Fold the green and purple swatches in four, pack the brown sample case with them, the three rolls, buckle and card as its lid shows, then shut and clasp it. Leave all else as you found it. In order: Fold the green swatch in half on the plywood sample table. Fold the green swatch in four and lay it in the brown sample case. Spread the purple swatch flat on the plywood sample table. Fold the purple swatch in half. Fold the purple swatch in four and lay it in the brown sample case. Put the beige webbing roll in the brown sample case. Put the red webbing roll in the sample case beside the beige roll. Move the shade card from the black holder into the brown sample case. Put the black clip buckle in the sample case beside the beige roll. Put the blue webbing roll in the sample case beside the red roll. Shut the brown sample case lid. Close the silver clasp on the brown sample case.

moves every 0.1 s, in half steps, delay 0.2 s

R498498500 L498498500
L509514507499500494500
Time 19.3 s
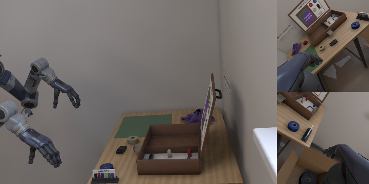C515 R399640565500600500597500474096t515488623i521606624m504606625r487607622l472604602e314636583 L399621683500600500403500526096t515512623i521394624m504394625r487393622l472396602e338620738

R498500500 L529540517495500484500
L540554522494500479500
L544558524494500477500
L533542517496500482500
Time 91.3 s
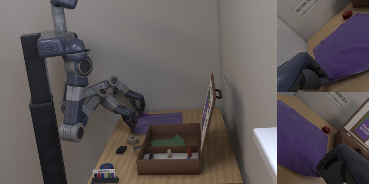C515 R478663701517598497597482483000t516544623i523550625m504547625r490543556l478542551e412639637 L489663765517598497403517517000t516463626i520450625m504451626r487453622l472451609e387640748

Rt498480502i501516501m501522501 Lt498516499i499483500m500482500r500479500l501479500
Rt497477502m500522500r500499504l500499504 Lt498519499i499483500m500485499
Rt499488501i499510500m500511500r500500502 Lt499512500i500489499m500490500r501491499
Rt500496500i499505499r500500502l500500502 Lt500504500i500496499m500496500r501496500l500496499
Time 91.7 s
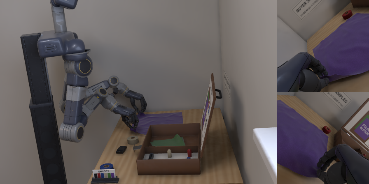C515 R478663701517598497597482483011t516534624i524560626m506560625r490541561l479540555e412639637 L489663765517598497403517517012t516465624i521439626m504439626r487439622l471437610e387640748

Rr500500502l500500502 Ll500498500
Rt500501500m500499500r500500502 Lt500499500i500501500r500499500l500499500
Rr500500502l500500502
R502490500 L502490498
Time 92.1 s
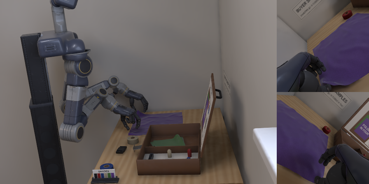C515 R478663701517598497597482483033t515522624i524570625m506571625r490541564l478540558e412639637 L489663765517598497403517517033t515477625i521429625m504429625r488429622l472427609e387640748

R510468497r500499501 L512470497
R523450494502496504500r500499501 L524450496504504502500
R537438487501488510500 L539438495511512507500
R550432482500478518500 L550432496519520514500
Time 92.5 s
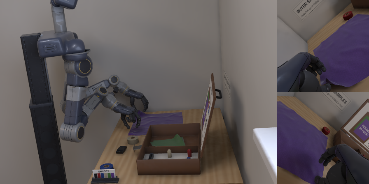C515 R479660700517598497597482483032t515523624i524570625m506570625r490541565l478539560e413639638 L490661765517598497403517517032t515477624i521430625m504429625r488429622l472427609e389640749

R556430479502472524500 L560430497525526518500
R550440480502474520500 L554438499523524516500
R525466488501484510500 L528464498
R502488496 L502488498504504502500
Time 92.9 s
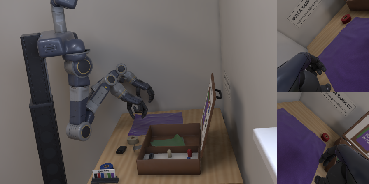C515 R489646697504600500600495497032t515523624i524570625m506570625r490540566l478540560e421642647 L500647765508599508405505531032t515477624i521430625m504430625r488429622l472427609e412642761

hold
L496498500
hold
hold
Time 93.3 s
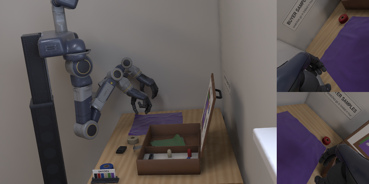C515 R492642696500600500600500504032t515523624i524570625m506570625r490540566l478540560e426642651 L504642765505599513407499537032t515477624i521430625m504430625r488429622l472427609e420640764

R502502498 L502500500
L502500500
hold
R498500500
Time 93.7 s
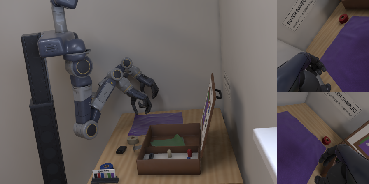C515 R492642696500600500600500504032t515523624i524570625m506570625r490540566l478540560e426642651 L504642765505599513407500537032t515477624i521430625m504430625r488429622l472427609e420640764

hold
hold
R500498502 L498500502 B500500499
R503498506500498500500 L497500506500498500500 B499500496
R505498510500496500500 L497500512500496500500 B497501492
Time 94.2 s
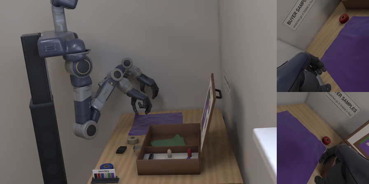C515 R492643696500600500600500504032t515523624i524570625m506570625r490540566l478540560e425642651 L505642765505599513407500537032t515477624i521430625m504430625r488429622l472427609e421640764

R507500513500496500500 L497498516500496500500 B495501489
R508500519500494500500 L494498522500494498500 B494502486
R512498523500492498500 L494498526500492498500 B494502483
R514498525500492498500 L496498528500492500500 B493502481
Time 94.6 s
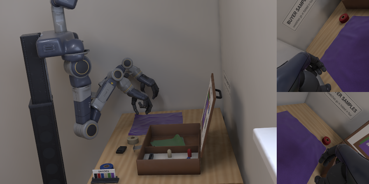C515 R493643696500600500600500504032t515523624i524570625m506570625r490540566l478540560e425642652 L505643765505599513407500537032t515477624i521430625m504430625r488429622l472427609e421640764

R516500527500492500500 L497498530500492500500 B492502479
R516500527500492500500 L495500530500492500500 B492502478
R514498527502492500500 L493500530500492500500 B492502478
R516498525502492500500 L495498530500492500500 B493502480
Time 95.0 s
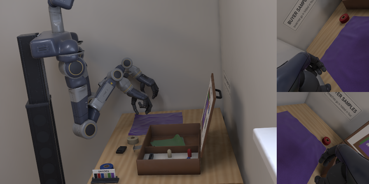C515 R493643696500600500600500504032t515523624i524570625m506570625r490540566l478540560e424642653 L505643766505599513407500537032t515477624i521430625m504430625r488429622l472427609e420640763

R514500523500492500500 L496498528500492500500 B493502481
R512500523500492500500 L498498526500494500500 B494502483
R510498519500494500500 L496500520500494500500 B494502485
R509498515500496498500 L497498516 B496502488
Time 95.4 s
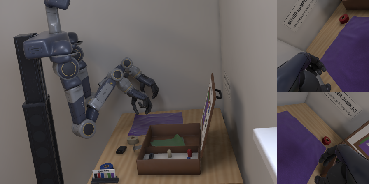C515 R493643696500600500600500504032t515523624i524570625m506570625r490540566l478540560e423642654 L505642765505599513407500537032t515477624i521430625m504430625r488429622l472427609e421640762

R503500508 L497498510500496500500 B497501492
R502498504500498500500 L499498506 B498500496
hold
hold
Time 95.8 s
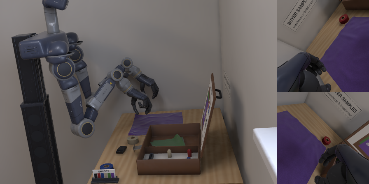C515 R492643696500600500600500504032t515523624i524570625m506570625r490540566l478540560e421641654 L505642765505599512407500537032t515477624i521430625m504430625r488429622l472427609e421640762

R498500498
hold
hold
R524534498500508500500 L518534502494482501500
R552570496500516500500 L536570503486464503500
